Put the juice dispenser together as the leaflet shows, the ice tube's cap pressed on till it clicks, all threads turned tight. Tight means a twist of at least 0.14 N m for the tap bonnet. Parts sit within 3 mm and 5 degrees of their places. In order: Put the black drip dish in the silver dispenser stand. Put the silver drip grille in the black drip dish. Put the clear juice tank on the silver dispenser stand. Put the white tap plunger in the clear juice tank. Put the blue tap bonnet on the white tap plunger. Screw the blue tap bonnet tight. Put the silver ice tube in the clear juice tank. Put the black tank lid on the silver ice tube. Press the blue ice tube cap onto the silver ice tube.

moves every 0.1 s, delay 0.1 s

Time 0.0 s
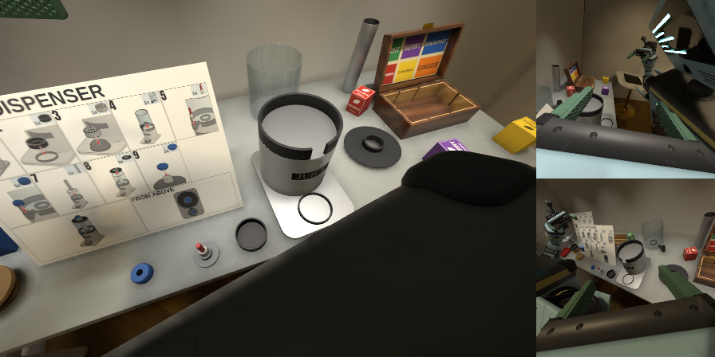C556 R584513289424549543555513582110e642558243 L458516290599507511511496401110e379561230

hold
L494500501500497502500
L484499502500493504500
L473498504499488507500
L464498506498483510500
L459498506497480511500
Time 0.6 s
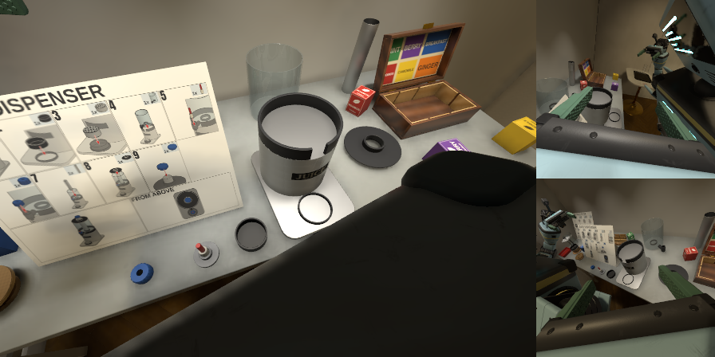C556 R584513289424549543555513582110e642558242 L450515291596515524525496403110e375557225

L457497506496479511500
L457497507495480510500
L457498507495480510500
L457498507494479510500
L457497507493479510500
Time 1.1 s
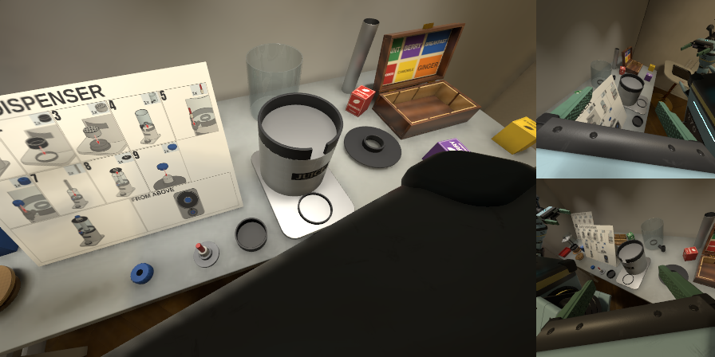C556 R584513289424549543555513582110e642558242 L424514296572538558563497423110e368543207

L457497507492480509500
L457498507491480508500
L457498507491479508500
L457497507491479507500
L457497507490479506500
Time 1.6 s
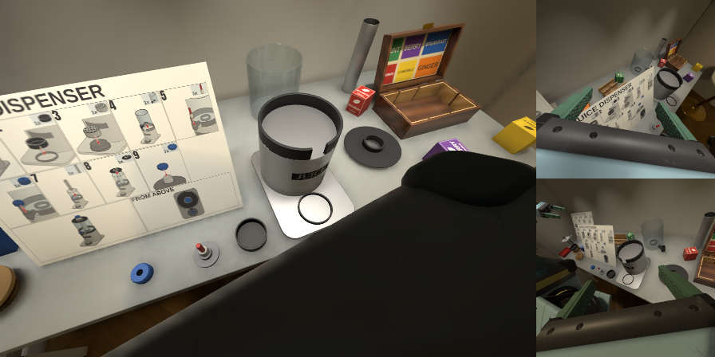C556 R584513289424549543555513582110e642558243 L400512300539558572588498453110e367533204

L458498507489479505500e503481505
L458498507489480505500e504480507
L458497507489480504500
L464498507490482502500
L473498506493486502500
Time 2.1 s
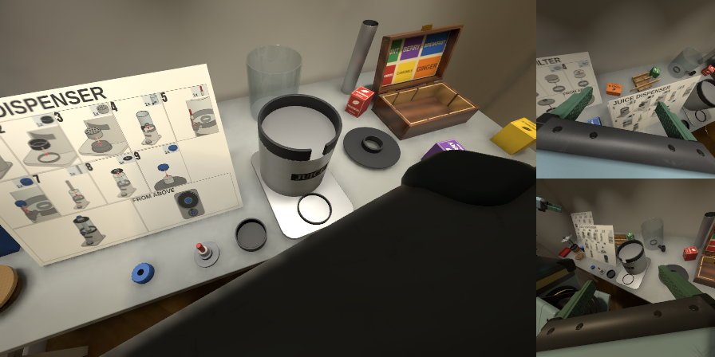C556 R584514289424549543555513582110e642558242 L379512303510573568599499486110e369525208

L483499503496492502500
L493500501498497501500
hold
L500500501
hold
hold
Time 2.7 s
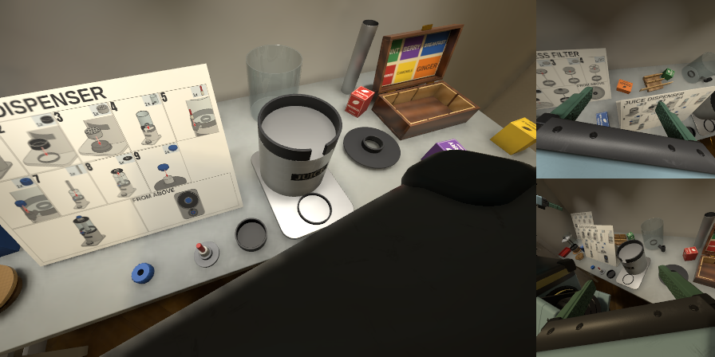C556 R584514289424549543555513582110e642558242 L373512304502577564600500496110e371522212

Re501500502 Le500500500
R500497500e501496494 L500496500e501499501
R500490499e500486483 L500488499e501495503
R501482498501500500500e500476477 L501479498501500500500e502487504
R500477499e501470478 L501474498e503481503
R500473499e502467482 L501472499e505477504
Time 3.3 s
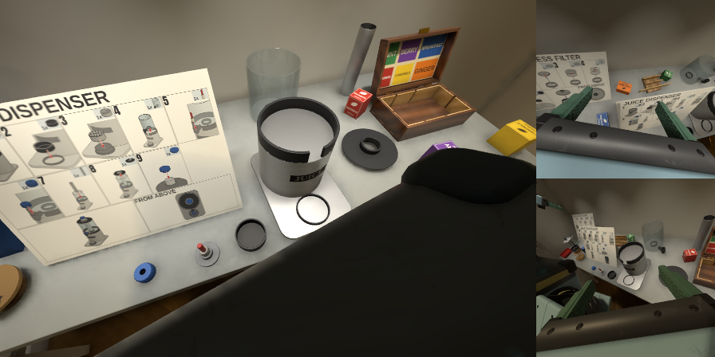C556 R584513290424549544555512582110e641553236 L372510305502576565600500496110e371521215

R501476499500500501500e502472487 L501475500e504479503
R501479500e502475489 L500479500e504481501
R500478501e502472488 L499478501e504479500
R499481501e502472487 L499483501e504481499
R498489501499500499500e501477486 L499493502e503488497
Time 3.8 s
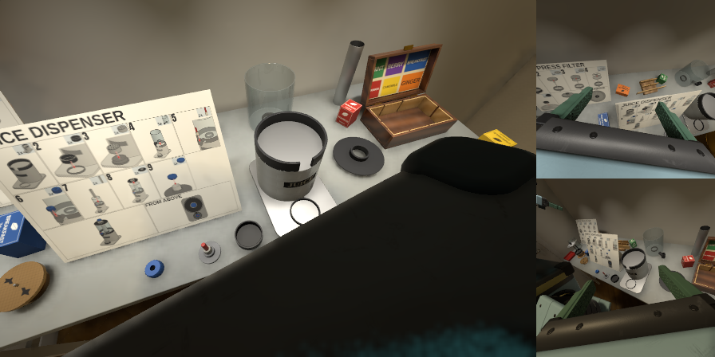C556 R582513295424548544555512583110e640551234 L370509310502576565600500496110e371522220

R498497502e500485488 L499502503
L498505502499499500500
hold
L501497499500500500500
L501498499
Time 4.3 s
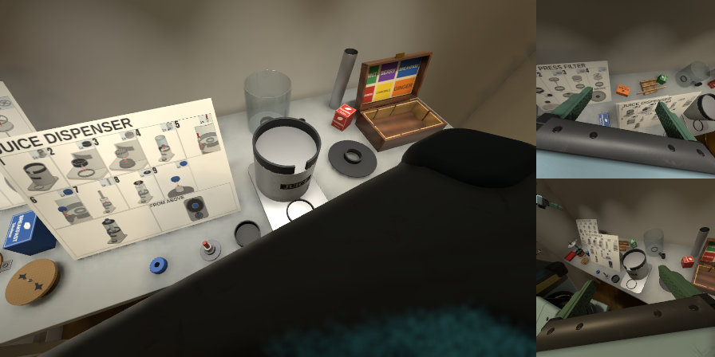C556 R580516297424549543555513582110e639551233 L368514312502577564600500497110e370525222

hold
R500500500 B499498501
B498495503
B498492505
B497489507
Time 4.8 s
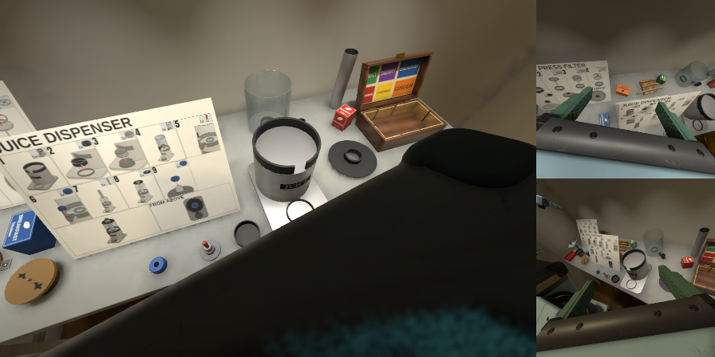C556 R580516297424549543555512582110e640551233 L368514312502577564600500497110e371525222

B496486509
B495483511
B494480512
B493478513
B492475515
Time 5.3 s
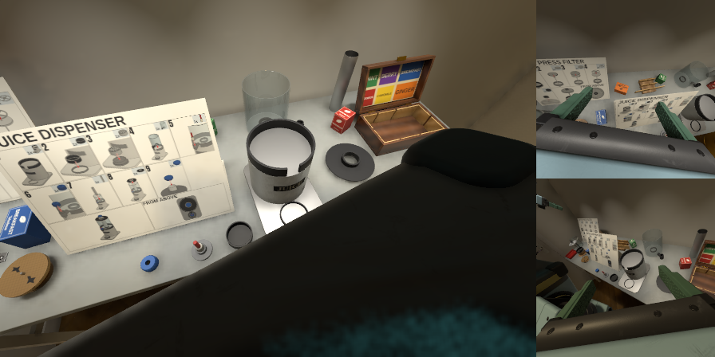C556 R580516297424549543555512582110e640551234 L368513312502577564600500497110e372525221

B491473517
B491471519
B491469519
B490467520
B490465521
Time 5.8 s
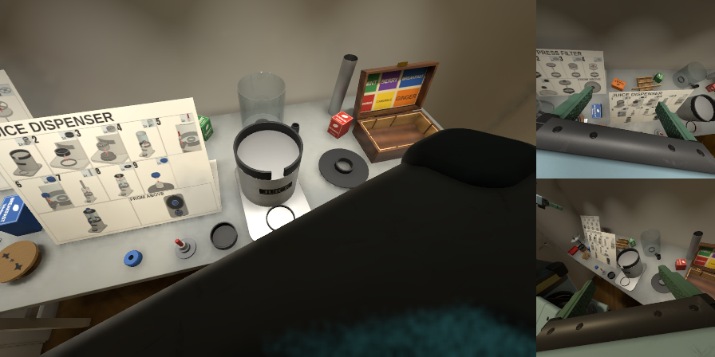C556 R580516297424549543555512582110e641551234 L368513312502577564600500497110e372525221

B490464523
B489463523
B488462524
B488461524
B489461524
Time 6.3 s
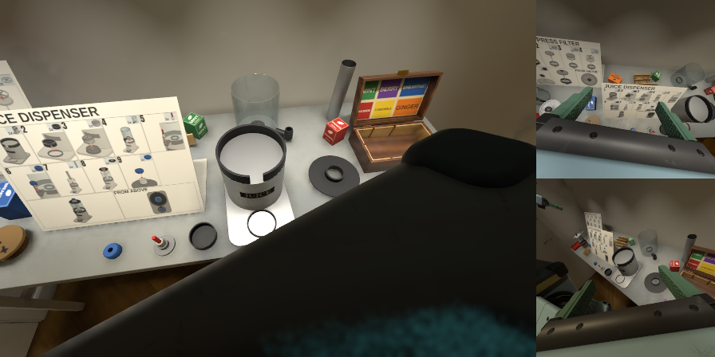C556 R580516297424549543555512582110e641551234 L368513312502577564600500497110e372525221

B489461524
B488461524
B488461524
B489462524
B489463523
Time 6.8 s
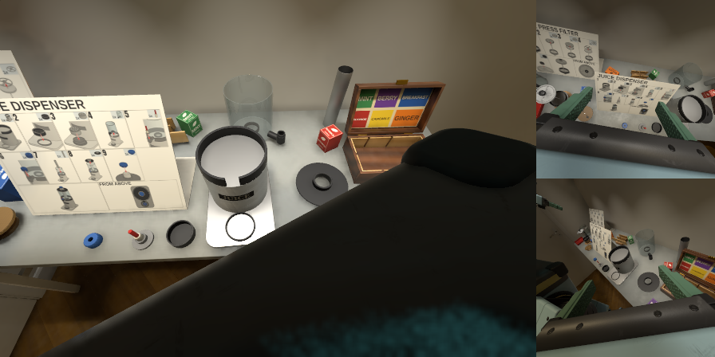C556 R580516297424549543555512582110e641551234 L368513312502577564600500497110e372525221

B489464523
B490465522
B490466521
B490467520
B491470519
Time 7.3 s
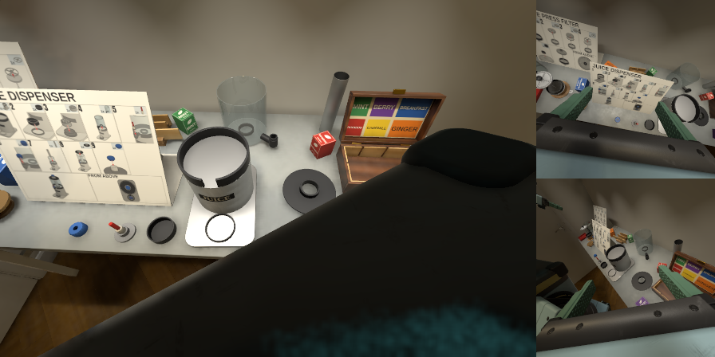C556 R580516297424549543555513582110e639551233 L368513312502577564600500497110e370525222

B492472517
B492474516
B493477514
B494480513
B494482511
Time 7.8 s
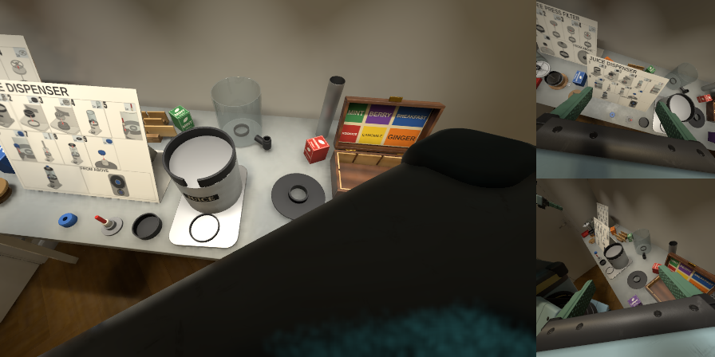C556 R580516297424549543555513582110e640551233 L368513312502577564600500497110e371525221

B495484510
B496487508
B497491506
B498494504
hold
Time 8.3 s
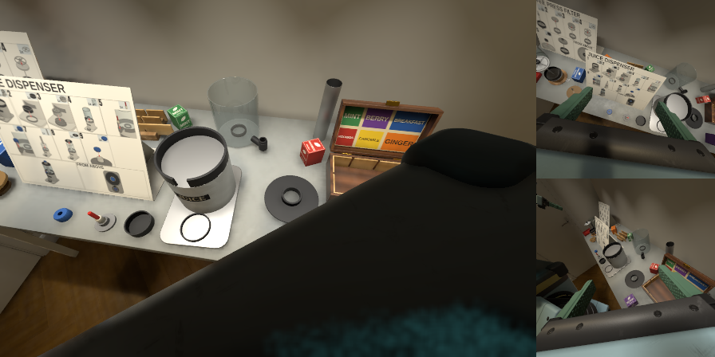C556 R580516297424549543555513582110e639551233 L368513312502577564600500497110e370525221

hold
hold
L507518499499497500476
L516536498499494500500
L520546498499493500500
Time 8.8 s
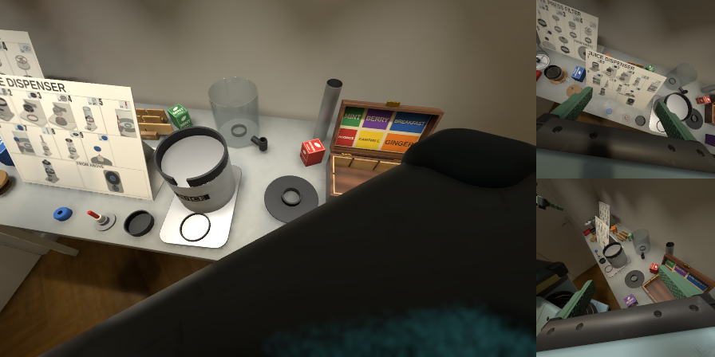C556 R580516297424549543555513582110e639551233 L370519312500577564600500500102e369530219

L520548497499492500500
L521551497498492499500
L522551497498492499500
L521551497498492499500
L521551497498492499500
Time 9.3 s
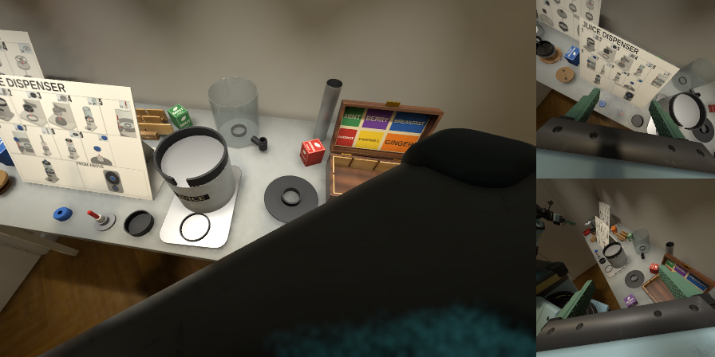C556 R580516297424549543555513582110e639551233 L382546310490579561599500516086e366542213

L521550497499492500500
L521550498499492500500
L521550498498492499500e502517503
L521550498498492499500
L521550497499492499500
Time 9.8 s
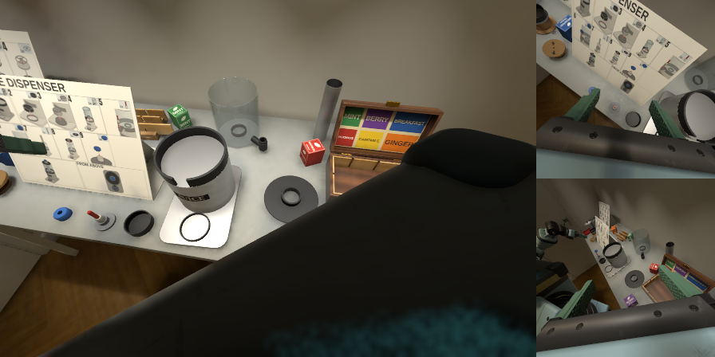C556 R580516297424549543555513582110e639551233 L393573309481580557595500531086e367553214

L521551497499492499500
L521550497498492499500
L521550497498491500500
L521550497499491500500e511524514
L521550497499492499500
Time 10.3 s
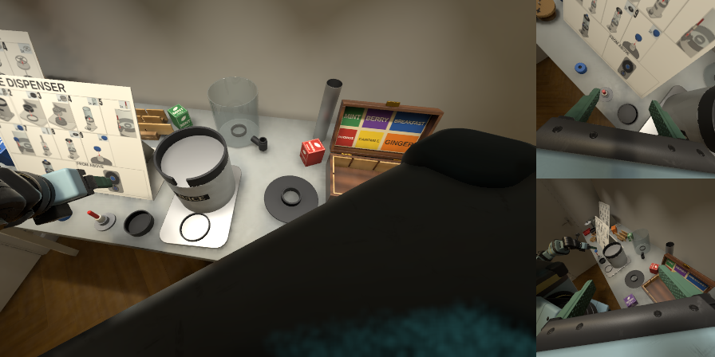C556 R580516297424549543555513582110e639551233 L405601307473582551589500546086e372567220

L519546498499493499500
L517540498499494499500
L510524499499496500500
L504508499
hold
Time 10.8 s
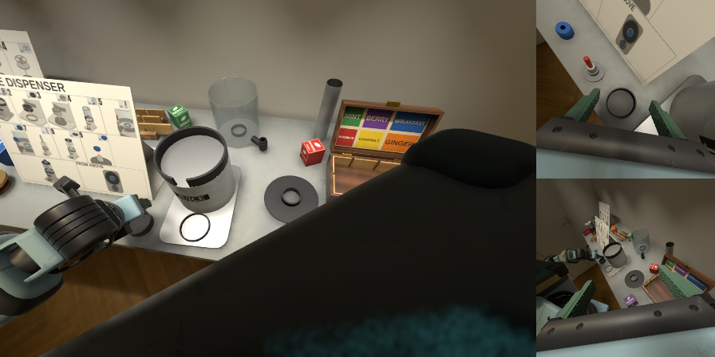C556 R580515297424549543555513582110e639551232 L413621306469583547583500556086e378576224

hold
hold
L500500501
hold
L500500500
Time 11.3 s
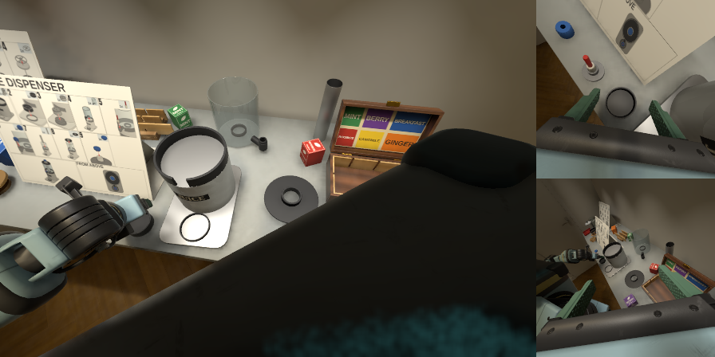C556 R580515297424549543555513582110e639551233 L413621306469583547583500555086e378576224

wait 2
L499507500
L499514500
L499519499500499499500
L499520500
L499519500
